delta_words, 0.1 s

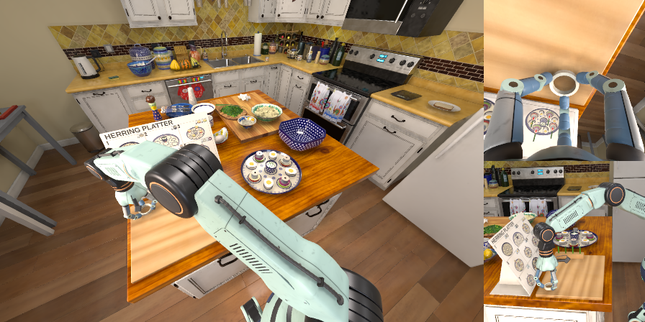R -390 585 332, 1 100 0, -98 1 -20, 43, tips 0 -30 146, 26 15 146, -25 15 146. Base. Camera 616, 0 70 72, 100 0 0

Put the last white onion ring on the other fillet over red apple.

R right 12 up 16 away 5 close 15t500504499i495497499m504498499 B500500500
